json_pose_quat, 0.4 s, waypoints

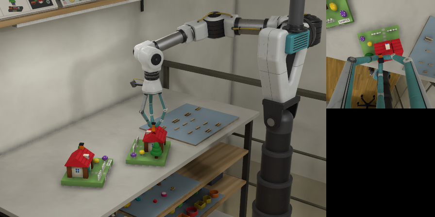R 452 235 148, 0 -4 -100, -13 -99 4, 13, tips 0 -12 199, 11 7 200, -11 6 199. Base. Camera -882 1676 1001, 62 -69 -37, -75 -66 0
{"arm": {"position": [0.452, 0.235, 0.148], "rotation": [0.018, 0.998, -0.067, 0.004], "gripper": 0.013, "thumb": [0.000, -0.012, 0.199], "index": [0.011, 0.007, 0.200], "middle": [-0.011, 0.006, 0.199]}, "base": [0.000, 0.000, 0.000]}

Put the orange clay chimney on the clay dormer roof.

{"arm": {"position": [0.452, 0.235, 0.142], "rotation": [0.030, 0.998, -0.046, 0.008], "gripper": 0.000, "thumb": [0.000, -0.007, 0.198], "index": [0.006, 0.002, 0.198], "middle": [-0.005, 0.001, 0.197]}}
